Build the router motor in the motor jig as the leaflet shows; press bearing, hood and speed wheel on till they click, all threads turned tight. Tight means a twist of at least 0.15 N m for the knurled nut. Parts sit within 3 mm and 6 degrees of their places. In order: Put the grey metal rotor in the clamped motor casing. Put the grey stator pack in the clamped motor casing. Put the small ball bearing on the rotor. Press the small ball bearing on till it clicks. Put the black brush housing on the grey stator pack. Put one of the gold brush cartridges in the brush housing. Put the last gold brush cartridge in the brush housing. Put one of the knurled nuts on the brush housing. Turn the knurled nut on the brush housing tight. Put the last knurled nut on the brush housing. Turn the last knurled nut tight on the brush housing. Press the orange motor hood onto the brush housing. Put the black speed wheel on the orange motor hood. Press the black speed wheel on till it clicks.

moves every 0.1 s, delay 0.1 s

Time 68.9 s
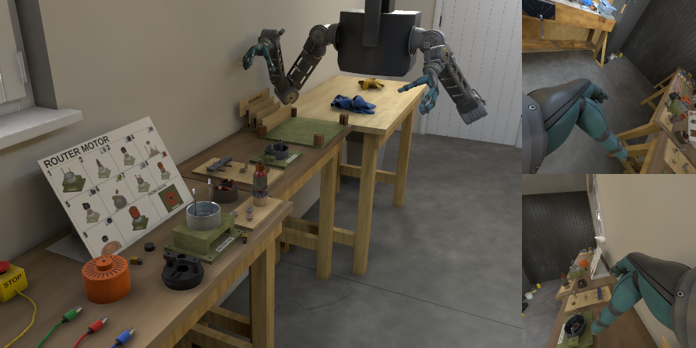C524 R497601750520566428418472451096t515488623i521606624m504606625r487607622e528651845 L631614672419553476455469584096t515512623i521394624m504394625r487393622e715644740

hold
R500499500 L500499500
R500495500e500495500 L500495500e500495500
R500490500e501490500 L500490500e500490500
R500486500e501485501 L500485500e500485501
R500482500e501482501 L500482500e500481500
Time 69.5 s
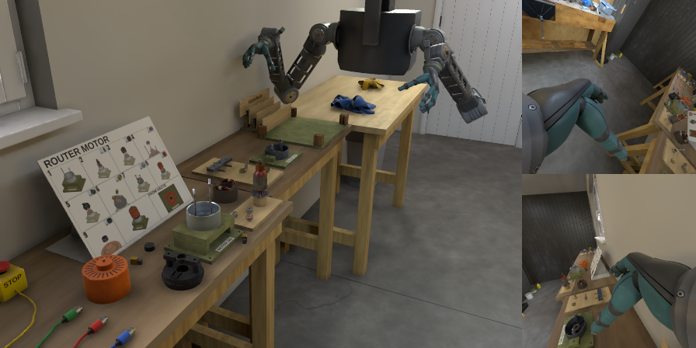C524 R497599750520566428418471451096t515488623i521606624m504606625r487607622e527649845 L631612672419553476455469584096t515512623i521394624m504394625r487393622e715642740

R500477500e498478499 L500477500e500478499
R500473500e496476498 L500474500e499477496
R500475500e496477498 L500474500e499477497
R500478500e499478500 L500478500e499479499
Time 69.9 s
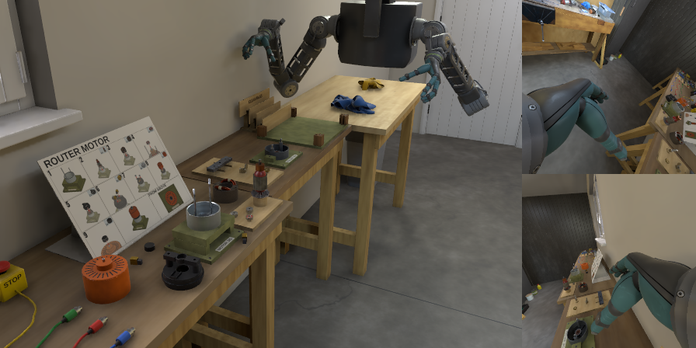C524 R497589750521566428418472451096t515488623i521606624m504606625r487607622e526640844 L631603672419553476455470584096t515512623i521394624m504394625r487393622e715633739

R500480500e500479500 L500480500e500479500
R500479500e500479500 L500480500e500479500
R500478500e500479499 L500478500e500479500
R500479500e501479500 L500479500e500479501
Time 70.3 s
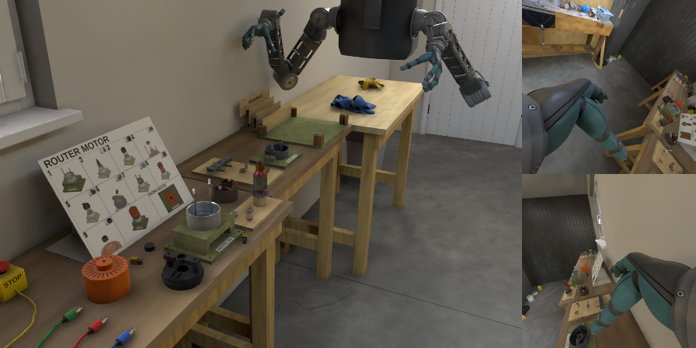C524 R497580750521566428418472451096t515488623i521606624m504606625r487607622e526631844 L631593672419553476455469584096t515512623i521394624m504394625r487393622e715624739

R500479500e501479500 L500479500e500479501
R500478500e500478500 L500479500e500479500
R500479500e500479500 L500479500e500479500
R500479500e500479500 L500479500e500479499
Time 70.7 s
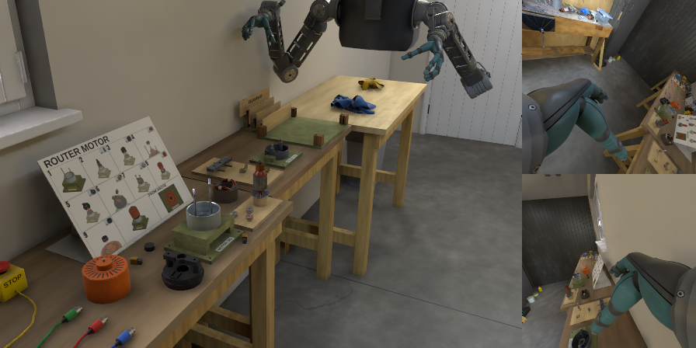C524 R497571750521566428418472451096t515488623i521606624m504606625r487607622e526622844 L631584672419553476455469584096t515512623i521394624m504394625r487393622e715615739

R500480500e500480500 L500480500e500479500
R500480500e501480501 L500480500e500480501
R500480500e501480501 L500480500e500480501
R500479500e500479500 L500479500e500479500
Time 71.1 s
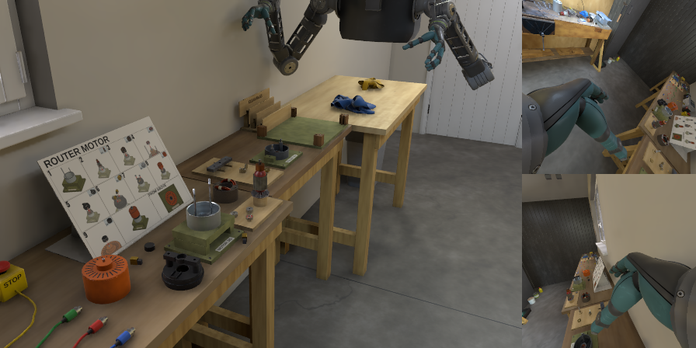C524 R497562750521566428418472451096t515488623i521606624m504606625r487607622e526613844 L631575672419553476455469584096t515512623i521394624m504394625r487393622e715606739

R500479500e500479500 L500479500e500479500
R500479500e500479500 L500479500e500479500
R500480500e501479500 L500480500e500479501
R500479500e500479500 L500479500e500479500
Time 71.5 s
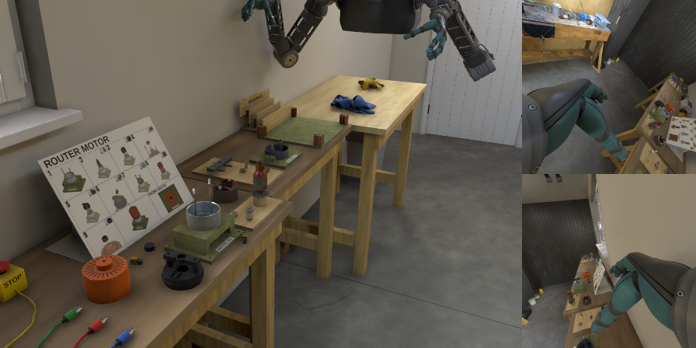C524 R497553750521566428418472451096t515488623i521606624m504606625r487607622e526604844 L631566672419553476455469584096t515512623i521394624m504394625r487393622e715597739

R500479500e500479500 L500479500e500479500
R500479500e500479500 L500479500e500479500
R500481500e502480501 L500481500e501479501
R500484500e504482502 L500484500e502481504
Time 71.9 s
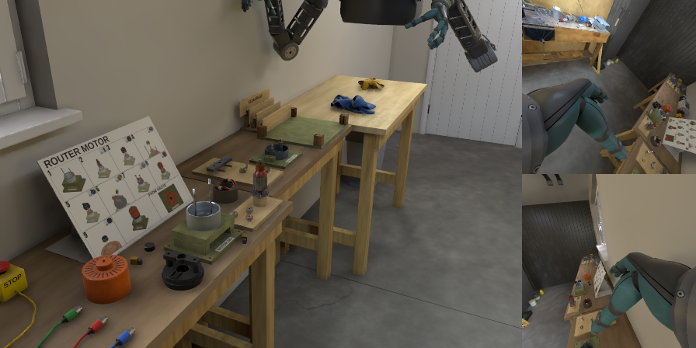C524 R497544750521566428418472451096t515488623i521606624m504606625r487607622e526595844 L631557672419553476455469584096t515512623i521394624m504394625r487393622e715588739

R500488500e505485502 L500488500e502484505
R500493500e503491502 L500493500e501491503
hold
hold
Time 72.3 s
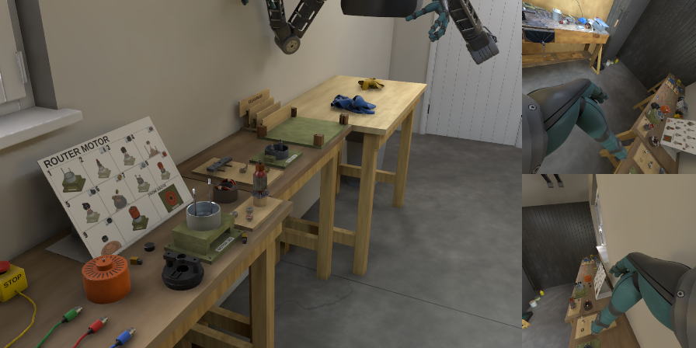C524 R497539750520566428418472451096t515488623i521606624m504606625r487607622e528589845 L631552672419553476455469584096t515512623i521394624m504394625r487393622e715581741

hold
B503500500
B508500500
B515500500
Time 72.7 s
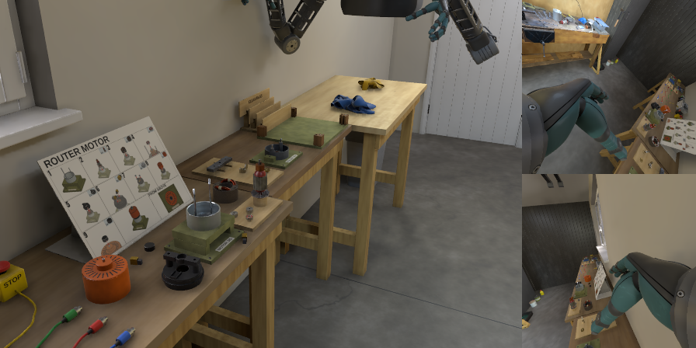C524 R496539749521566428418472451096t515488623i521606624m504606625r487607622e527589845 L631552671419553476455469584096t515512623i521394624m504394625r487393622e715582740

B522500500
B529500500
B535500500
B541500500
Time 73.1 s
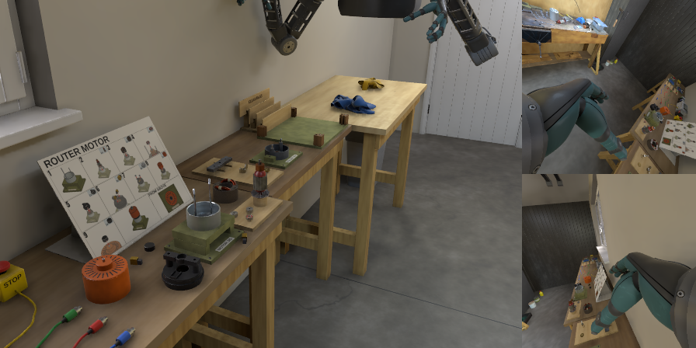C524 R492539740520566428418472451096t515488623i521606624m504606625r487607622e523589837 L626552662419553476455469584096t515512623i521394624m504394625r487393622e711582733

B546501500
B552501500
B556500500
B561500500
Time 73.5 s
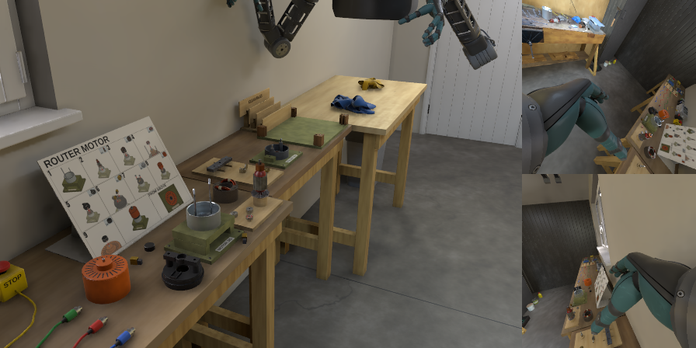C524 R482539722521566428418472451096t515488623i521606624m504606625r487607622e515589820 L617552644419553476455469584096t515512623i521394624m504394625r487393622e702582715

B564500500
B568500501
B570501501
B572501500
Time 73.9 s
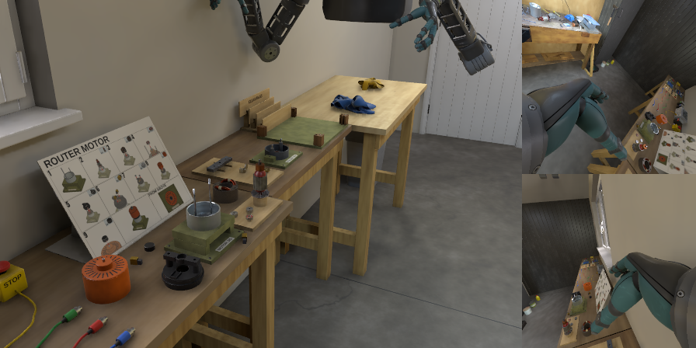C524 R470539697521566428418471451096t515488623i521606624m504606625r487607622e502589796 L604552619419553476455469584096t515512623i521394624m504394625r487393622e690582691

B573500500
B574500500
B574500500
B574500500
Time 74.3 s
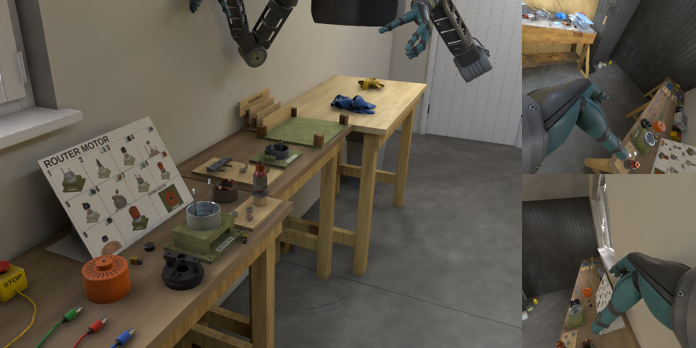C524 R455539669521566428418472451096t515488623i521606624m504606625r487607622e488589768 L590552591419553476455469584096t515512623i521394624m504394625r487393622e676582664

B573501500
B571501500
B568500500
B564500500
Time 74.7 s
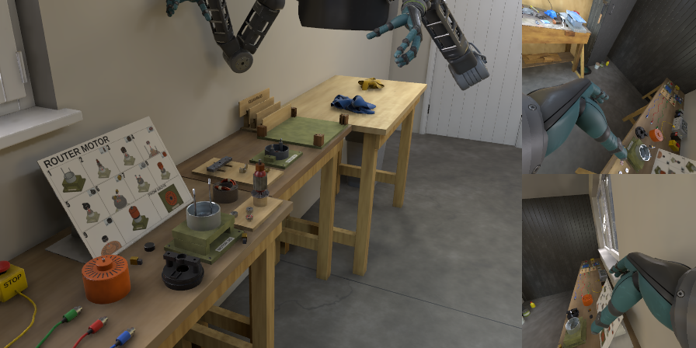C524 R441539641521566428418472451096t515488623i521606624m504606625r487607622e474589740 L576552564419553476455469584096t515512623i521394624m504394625r487393622e662582636

B561500500
B557500501
B552500501
B547500500
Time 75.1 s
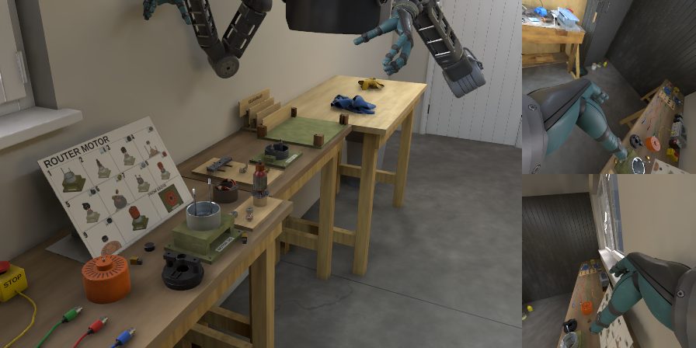C524 R430538618521566428418471450096t515488623i521606624m504606625r487607622e462589716 L564552541419553476455469584096t515512623i521394624m504394625r487393622e650582612

B542500500
B536500500
B529500500
B522500500
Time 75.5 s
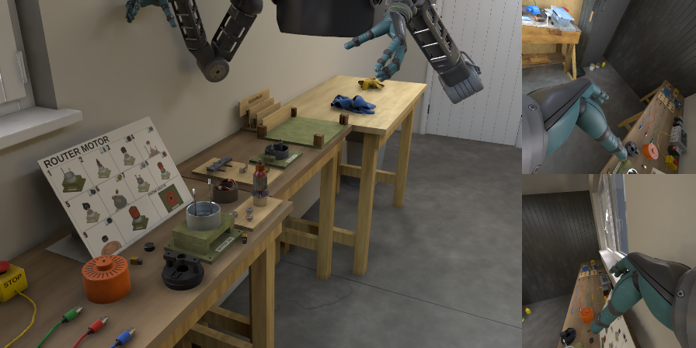C524 R422538603521566428418471450096t515488623i521606624m504606625r487607622e453589700 L557552526419553476455469584096t515512623i521394624m504394625r487393622e641582596

B516500500
B509500500
hold
hold
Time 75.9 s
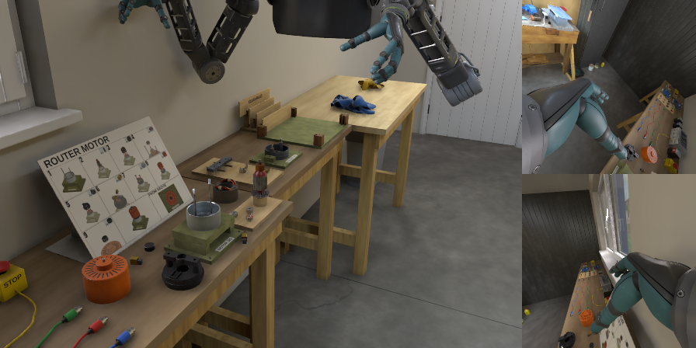C524 R419538598521566428418471450096t515488623i521606624m504606625r487607622e450589693 L554552520419553476455469584096t515512623i521394624m504394625r487393622e638582589

hold
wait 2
Li499500500m500504500
Li498500500m500524497r500516501
Li496500500m501550480r500543492
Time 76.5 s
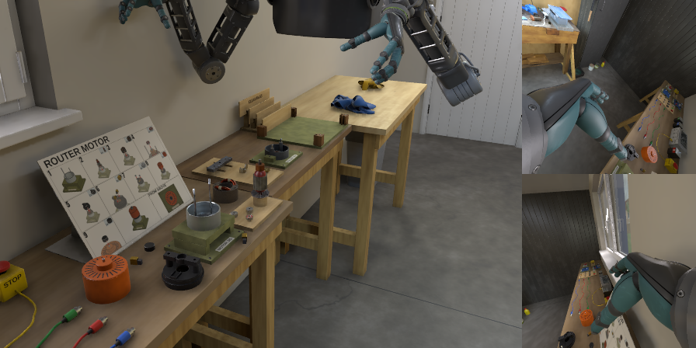C524 R419539598521566428418471450096t515488623i521606624m504606625r487607622e450589693 L554552521419553476455469584096t515512623i521394624m504395625r487393622e638582590

Li495500500m502554456r502562465
Lm502533457r503547448
Lm501512474
hold
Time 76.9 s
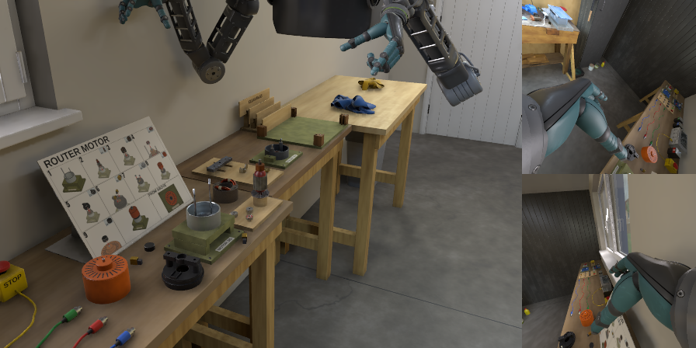C524 R419539598521566428418472450096t515488623i521606624m504606625r487607622e450589693 L554552521419553476455469584073t515512623i516395624m506454586r489457589e638582590

Lm500501495r500501493
Lt500497501i500503501r500500495
L498502502500502498500t500488501i500512501m500500497r500499497
L496506505500505496500t500489501i500512501
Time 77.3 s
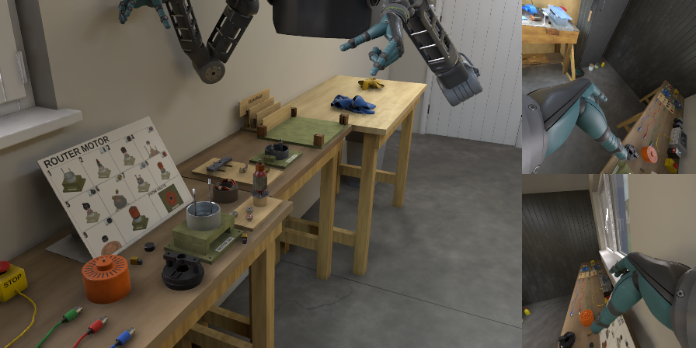C524 R419539598521566428418472450096t515488623i521606624m504606625r487607622e450589693 L554552521419553476455469584070t515512623i515397625m506456575r490461567e638582590

L492510509500509493500t500487500i500511499
L488514513500512491500t500489500i500510500
L487516515500514489500t500488500i500511500
L487517516500515488500t500487500i500506500
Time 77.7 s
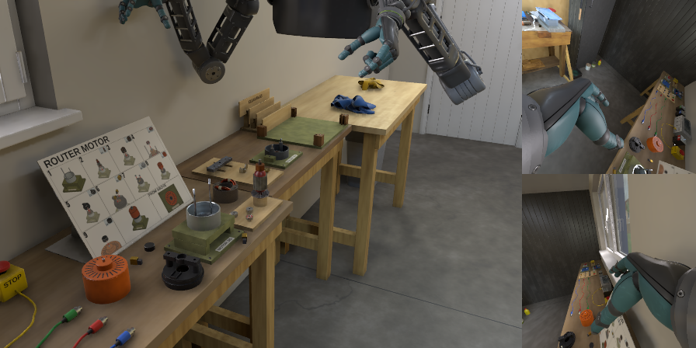C524 R419539598521566428418472450096t515488623i521606624m504606625r487607622e450589693 L551556525422561485462473589046t515496624i515413625m506456574r490460566e640580589

L486517515500515488500t500488499i500511499m500500499r500500499
L486517515501515488500t499500500i500502500m500501500r500500499
L486517516501515488500t500498500i500505500
L486517516500515488500t502475495i503525494m500500498r500500498
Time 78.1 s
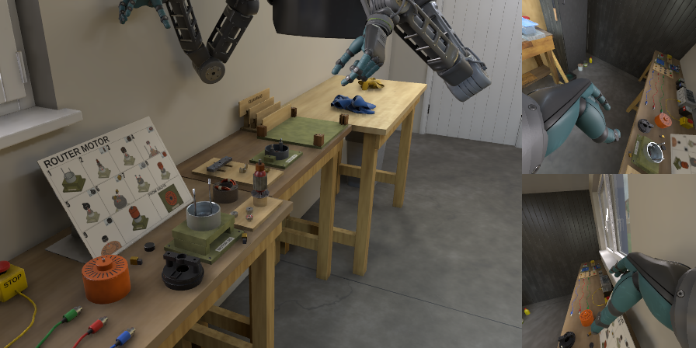C524 R419539598521566428418472450096t515488623i521606624m504606625r487607622e450589693 L545564532432574502478478595028t515483624i515424625m506456574r490460566e641577585

L485517516500515489500t500496500i500505500m500499500r500500501
L485516516500515489500t500505501i499493501
L485517516500514488500
L485517516500514488500m500500501
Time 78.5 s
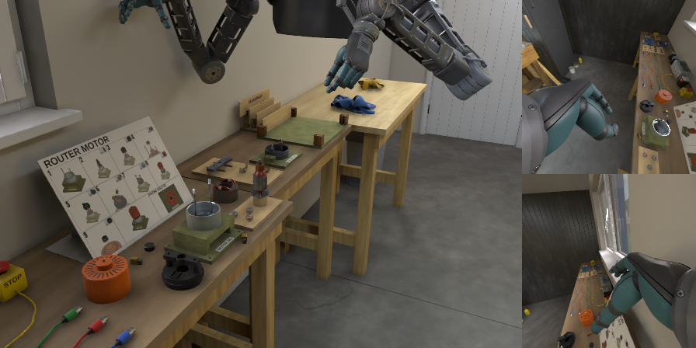C524 R419539598521566428418472450096t515488623i521606624m504606625r487607622e450589693 L540571539448584515496480598018t515477624i516431625m506456574r490460566e638574580

L485517516499515489500t500502500
L485517517497515490500
L485518517495515490500
L485518518494515490500
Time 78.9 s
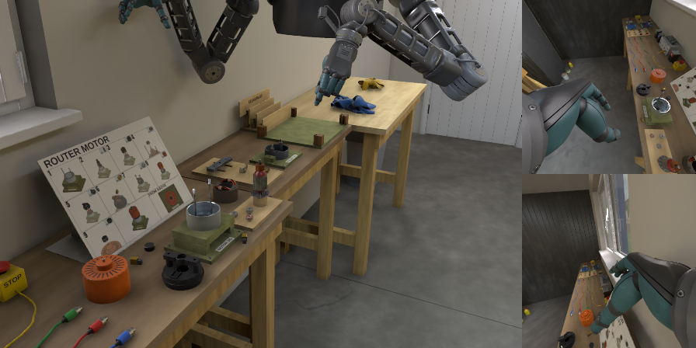C524 R419539598521566428418472450096t515488623i521606624m504606625r487607622e450589693 L534579546467592523514481597028t515483625i515424626m506456575r490460566e633574575

L485517518493514491500
L485517518493514491500
L486518518493515491500
L485517518493515491500
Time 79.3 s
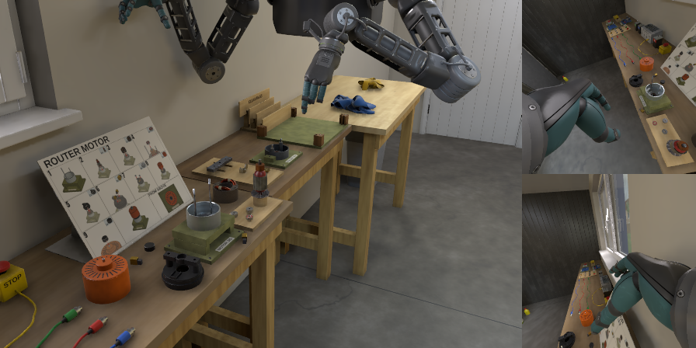C524 R419539598521566428418472450096t515488623i521606624m504606625r487607622e450589693 L528587554485597519533487594028t515483625i515424626m506456575r490460566e627575573

L485518518493515491500
L485517518493515491500
L486518518493514491500
L486518519493514491500
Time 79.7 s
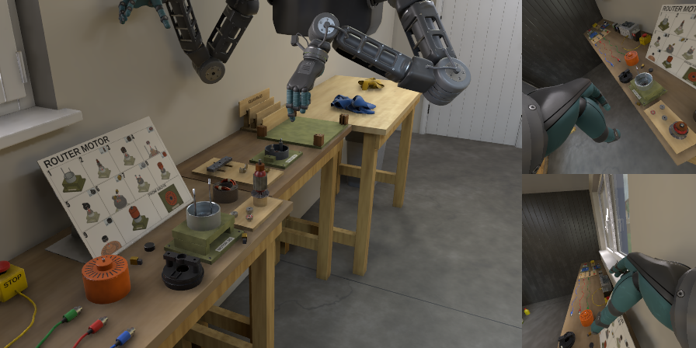C524 R419539598521566428418472450096t515488623i521606624m504606625r487607622e450589693 L522595561502600510551491585028t515483625i515424626m506456575r490460566e620576571

L486518519493515491500
L486518519493515492500
L485518519492515493500e484500497
L486519519490515495500
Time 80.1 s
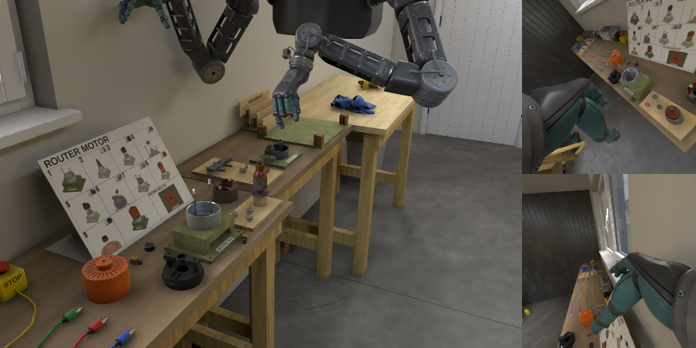C524 R419539598521566428418471450096t515488623i521606624m504606625r487607622e450589693 L517602569516599497567491573028t515483625i515424626m506456575r490460566e612577570

L487519519489514497500
L488519520489514497500
L487518520489515497500
L487519520489515498500
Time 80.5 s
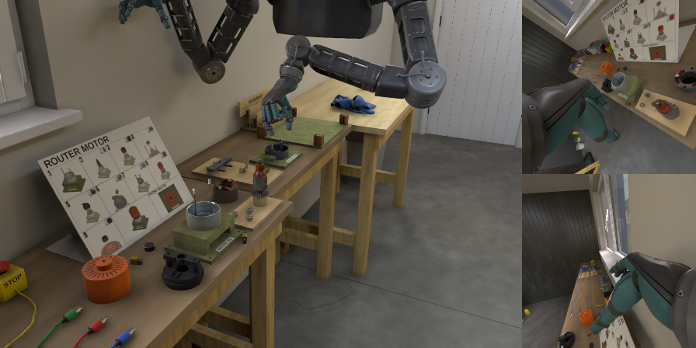C524 R419539598521566428418472450096t515488623i521606624m504606625r487607622e450589694 L511610576520595478581496558028t515483625i515424626m506456575r490460566e606578570

L488519520489515498500
L488519519489515497500
L487519519489514497500
L488519519489514498500e485502501
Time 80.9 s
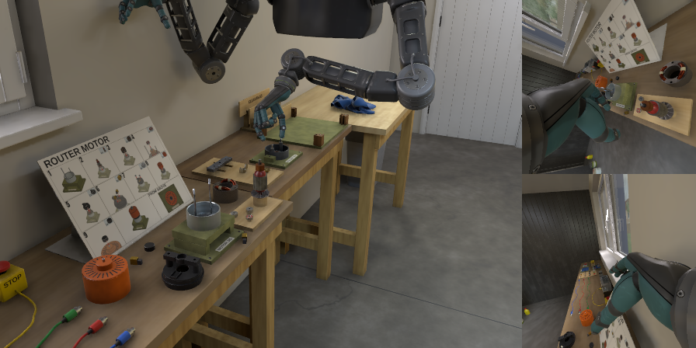C524 R419539598521566428418472450096t515488623i521606624m504606625r487607622e450589694 L506618584517589458592501539028t515483625i515424626m506456575r490460566e601579571

L488519519489515498500e486501501
L489518518489515497500e486501503
L490516517491513497500
L492514513493510498500
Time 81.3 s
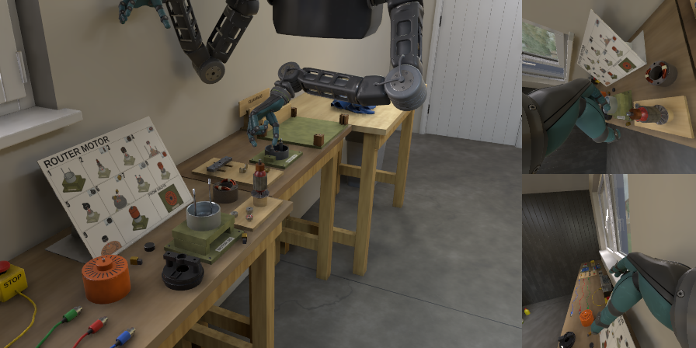C524 R419538598521566428418471450096t515488623i521606624m504606625r487607622e450589693 L500626591510580441598501518028t515483625i515424626m506456575r490460566e595580573

L494510509495507499500
L496506506497505499500
L498503503
hold
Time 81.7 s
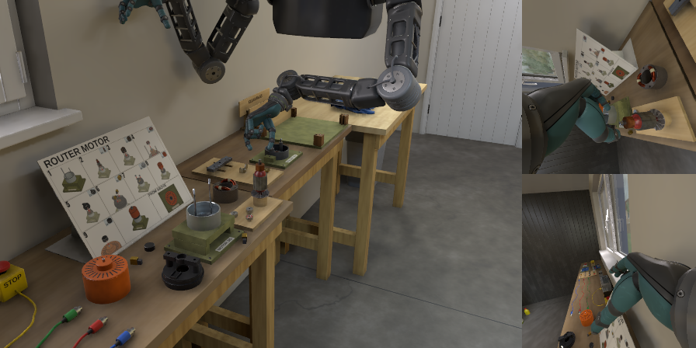C524 R419539598521566428418472450096t515488623i521606624m504606625r487607622e450589693 L497630595504575433600500506028t515483625i515424626m506456575r490460566e591581574

hold
hold
hold
L500507497
L500514495499500500500
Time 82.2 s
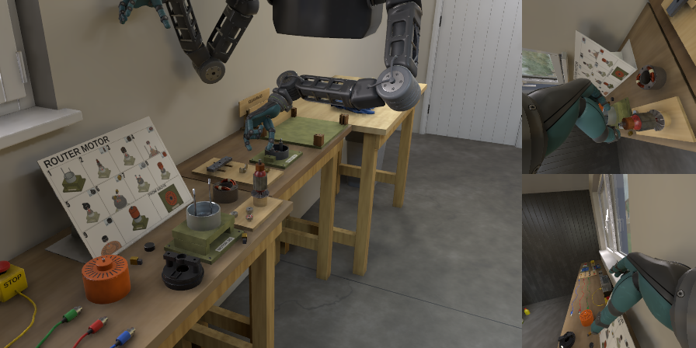C524 R419539598521566428418472450096t515488623i521606624m504606625r487607622e450589693 L497631595504575433600500506028t515483625i515424626m506456575r490460566e591581574

L501520492
L501521491
L501519490e502499498
L501516491
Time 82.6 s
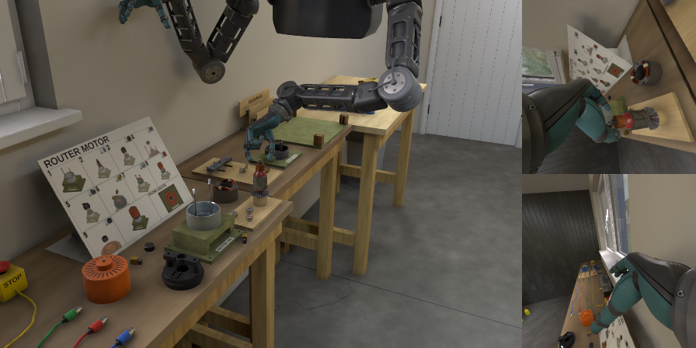C524 R419539598521566428418472450096t515488623i521606624m504606625r487607622e450589693 L497639592504574433600500506028t515483625i515424626m506456575r490460566e593582575

L500512492
L500509494
hold
hold
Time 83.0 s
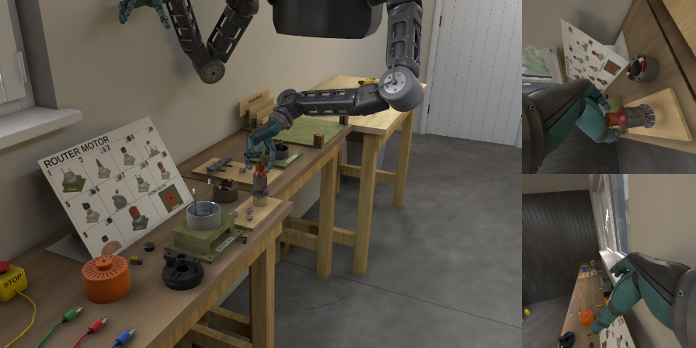C524 R419539598521566428418472450096t515488623i521606624m504606625r487607622e450589693 L497644589504574433600500506028t515483625i515424626m506456575r490460566e593582574

hold
L500500500t500494500i500505500
hold
Lt500494500i500506500
Lt500495500i500506500
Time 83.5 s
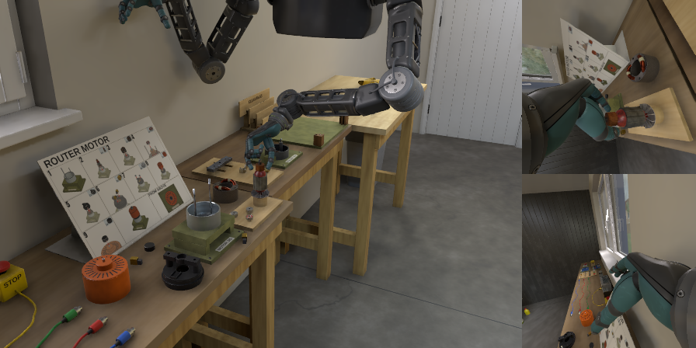C524 R419539598521566428418472450096t515488623i521606624m504606625r487607622e450589693 L497644589504574433600500506021t515478625i515428626m506456575r490460566e593582574

Lt500495500i500506500
Lt500495500i500506500
Lt500495500i500506500
Lt500499500i500502500
